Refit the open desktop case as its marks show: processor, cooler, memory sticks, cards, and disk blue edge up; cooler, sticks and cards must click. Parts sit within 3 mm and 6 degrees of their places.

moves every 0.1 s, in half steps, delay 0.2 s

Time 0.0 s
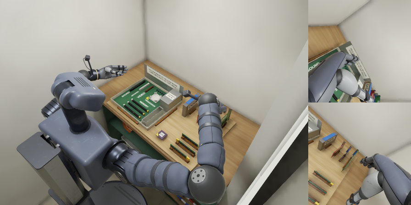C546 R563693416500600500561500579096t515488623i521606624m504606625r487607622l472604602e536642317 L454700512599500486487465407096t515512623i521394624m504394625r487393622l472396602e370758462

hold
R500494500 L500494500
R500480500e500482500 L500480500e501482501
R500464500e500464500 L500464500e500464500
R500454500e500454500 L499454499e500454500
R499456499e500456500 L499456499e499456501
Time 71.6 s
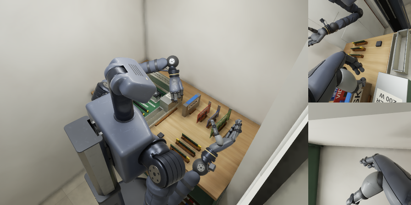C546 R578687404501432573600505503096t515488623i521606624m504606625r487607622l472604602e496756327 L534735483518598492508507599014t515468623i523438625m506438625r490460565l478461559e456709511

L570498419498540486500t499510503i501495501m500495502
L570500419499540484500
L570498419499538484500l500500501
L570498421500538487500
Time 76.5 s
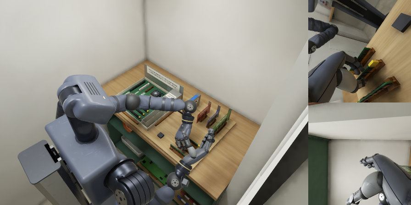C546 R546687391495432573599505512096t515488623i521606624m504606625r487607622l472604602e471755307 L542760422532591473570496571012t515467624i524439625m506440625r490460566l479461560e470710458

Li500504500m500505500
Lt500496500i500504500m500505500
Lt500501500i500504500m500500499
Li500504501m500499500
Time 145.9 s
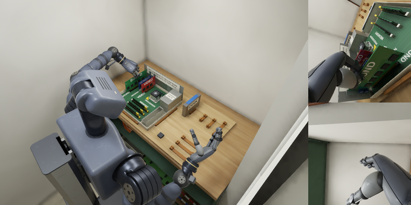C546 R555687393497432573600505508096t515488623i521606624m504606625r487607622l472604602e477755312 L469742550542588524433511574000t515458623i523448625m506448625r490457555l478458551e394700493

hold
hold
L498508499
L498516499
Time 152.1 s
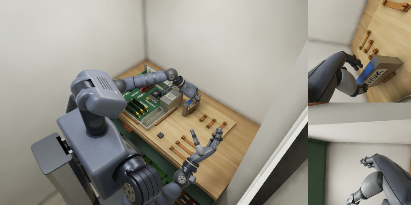C546 R555687393497432573600505508096t515488623i521606624m504606625r487607622l472604602e476755312 L558742494535586536429500571044t515483625i524424626m506423625r490460566l479461559e448711488

L500506500
hold
Lt500495500i500505500m500504500
Lt500494500i500506500m500505500
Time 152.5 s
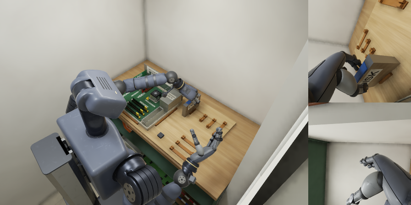C546 R555687393497432573600505508096t515488623i521606624m504606625r487607622l472604602e476755312 L558745494535586536429500571044t515483625i524424626m506423625r490460566l479461559e448712487

Lt500494500m500505500
Lt500495500i500506500m500505500
Lt500495500i500506500m500505500
Lt500495500i500506500m500505500
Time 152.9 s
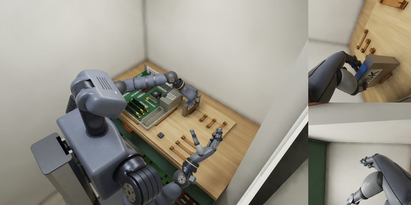C546 R555687393497432573600505508096t515488623i521606624m504606625r487607622l472604602e476755312 L558745494535586536429500571032t515476625i524430626m506429625r490460566l479461559e448712487

Lt500495500i500506500m500505500
Lt500495500i500501500m500505500
Lt500500499m500502500
Lt501487496i499508498m500505498r500500499l500500499
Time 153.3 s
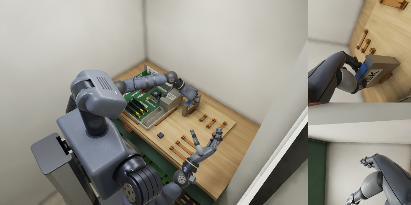C546 R555687393497432573600505508096t515488623i521606624m504606625r487607622l472604602e476755312 L558745494536586536429500571023t515473625i524434626m506434626r490460566l479461559e448712487

Lt502475491i498515495m500511495r500500497l500500497
Lt504466486i497519493m499515493
Lr500500497
Lt504467486r500500497l501499498
Ll501499498
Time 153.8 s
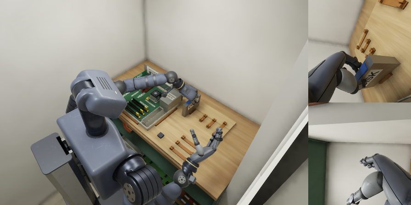C546 R555687393497432573600505508096t515488623i521606624m504606625r487607622l472604602e476755312 L558745494535586536429500571020t515471624i524436625m506436625r491460563l479461557e448712487

Lr499500497l501499498
Lr499500497l500500498
hold
Lm500515493r500499497l500500498
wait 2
Lr500499499l500499499
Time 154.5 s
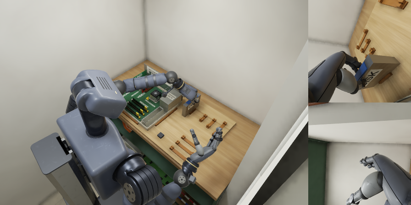C546 R555687393497432573600505508096t515488623i521606624m504606625r487607622l472604602e476755312 L558745494535586536429500571020t515471624i524436625m506436625r490459557l479460552e448712487

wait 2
L501478498r500499499l500499499
L496456495
L475444479
L447448456
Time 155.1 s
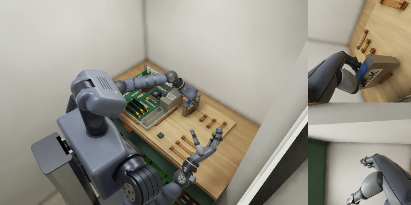C546 R555687393498432573600505508096t515488623i521606624m504606625r487607622l472604602e476755312 L558742494535587536429500571020t515471624i524436626m506436625r490458556l478458551e448711488

L427462439
L416476433500498500500
L415484431e425500514
L415482428e429496512
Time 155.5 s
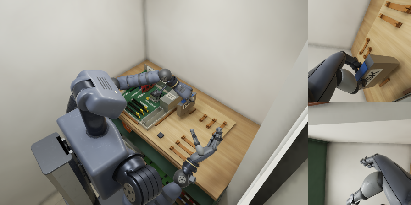C546 R555687393497432573600505508096t515488623i521606624m504606625r487607622l472604602e476755312 L544734482535586536429500570020t515471624i524436626m506436625r490458556l478458551e436711492

L414482429498500499500e433496508
L412484433e433496505
L410486448e431490504
L412488465e424482504
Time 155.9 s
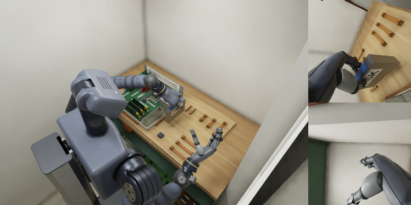C546 R555687393497432573600505508096t515488623i521606624m504606625r487607622l472604602e476755312 L525731468536586536429501570020t515471624i524436626m506436625r490458556l478458551e421710493

L421490494e417472503
L429492519t502468487e415462499
L437494537e414454497
L444496546
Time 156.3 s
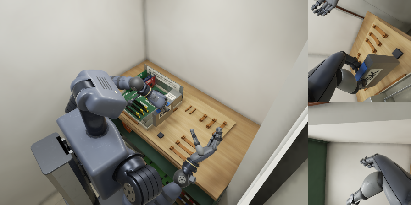C546 R555687393497432573600505508096t515488623i521606624m504606625r487607622l472604602e476755312 L508730465536586536429501570020t515471624i524436626m506436625r490458556l478458551e403704494

L452496546
L461498540500498500500
L478496522
L493496508
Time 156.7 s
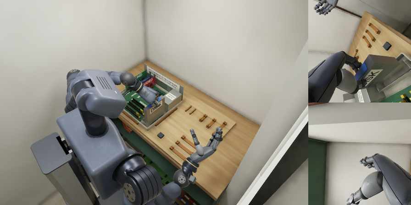C546 R555687393497432573600505508096t515488623i521606624m504606625r487607622l472604602e476755312 L498730475536586536428501570020t515471624i524436625m506436625r490458556l478458551e388695492

hold
hold
hold
hold
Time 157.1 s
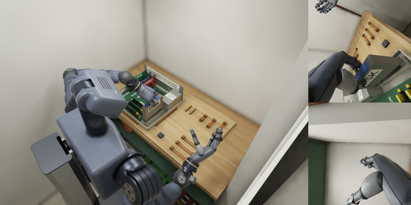C546 R555687393497432573600505508096t515488623i521606624m504606625r487607622l472604602e476755312 L497729476536586536428501570020t515471624i524436625m506436625r490458556l478458551e387694492

L498498496
hold
hold
hold
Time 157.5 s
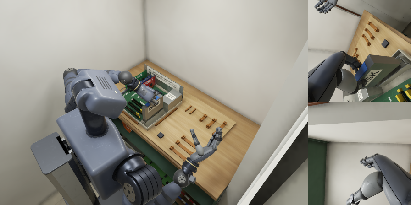C546 R555687393497432573600505508096t515488623i521606624m504606625r487607622l472604602e476755312 L497730476536586536428501569020t515471624i524436625m506436625r490458556l478458551e387694491

L498506499502502501500
L497514498
L497516498
L498512499
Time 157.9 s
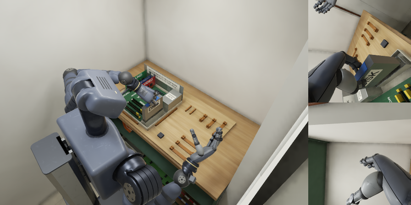C546 R555687393497432573600505508096t515488623i521606624m504606625r487607622l472604602e476755312 L497732476535586536429500570020t515471624i524436626m506436625r490458556l478458551e387694491

L500506500
hold
L499498497
hold
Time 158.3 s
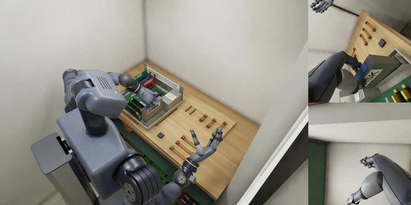C546 R555687393497432573600505508096t515488623i521606624m504606625r487607622l472604602e476755312 L496734476536586536429500570020t515471624i524436625m506436625r490458556l478458551e386694491

L499498497
L498510499499500502500
L500522500
L501530498
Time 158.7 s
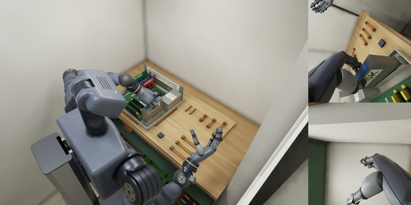C546 R555687393497432573600505508096t515488623i521606624m504606625r487607622l472604602e476755312 L496735476535587536429500570020t515471624i524436626m506436625r490458556l478458551e386695491

L499530497
L498524499
L499516497
L499512497
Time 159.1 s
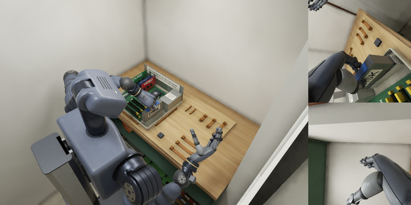C546 R555687393497432573600505508096t515488623i521606624m504606625r487607622l472604602e476755312 L496742476535587536429500570020t515471624i524436625m506436625r490458556l478458551e386697490

L499510497
L498504499
hold
hold
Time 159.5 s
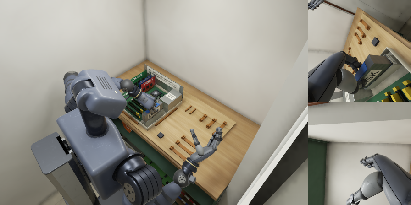C546 R555687393497432573600505508096t515488623i521606624m504606625r487607622l472604602e476755312 L497744476535587536429500570020t514471624i524436625m506436625r490458556l478458551e386698490

hold
L501500498t501483495i499509497m500508497
Lt501500500i500501500m500501500
L498500499t500501500i500498500m500498500
Lt500502500i500497500m500497500
Lt500503500i500496500m500496500
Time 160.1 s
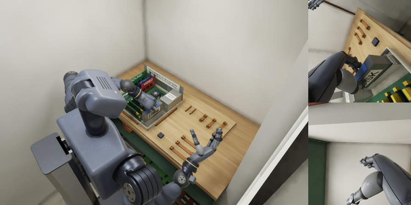C546 R555687393497432573600505508096t515488623i521606624m504606625r487607622l472604602e476755312 L497744476535587536429500570022t515473624i524435626m506435625r490458556l478458551e386698490

Lt500508500i500493500m500492500r500501502l500501501
Lm500494500r500503503l501502505
Lt501504500r500502506l500502503
Lr500501504l501502506
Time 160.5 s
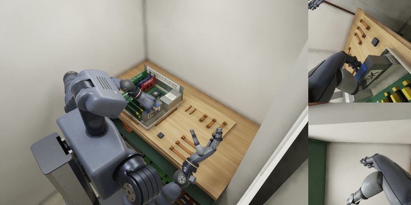C546 R555687393497432573600505508096t515488623i521606624m504606625r487607622l472604602e476755312 L496744476535587536429500570034t514478624i524429626m506429625r490458557l478458551e386698490

Lr500500503
Lr500500502l501501504
Lr500500502
Lr500500502l500500502
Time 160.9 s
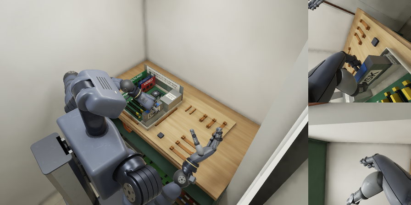C546 R555687393497432573600505508096t515488623i521606624m504606625r487607622l472604602e476755312 L496744476535587536429500570038t515480624i524427626m506427625r490460562l479461558e386698490

Lr500500502
Lr500500502
L500488500
L500466500
L498442499
L494424499499502502500
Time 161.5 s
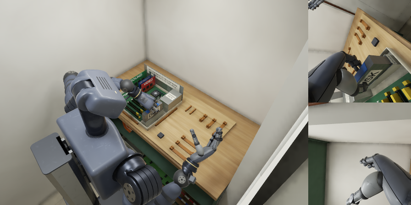C546 R555687393497432573600505508096t515488623i521606624m504606625r487607622l472604602e476755312 L496743476535587536429500570038t515480624i524427626m506427625r490460565l479461560e386697490

L475424495498502503500
L441444489494500506500
L416468486491500508500
L403484484490500510500
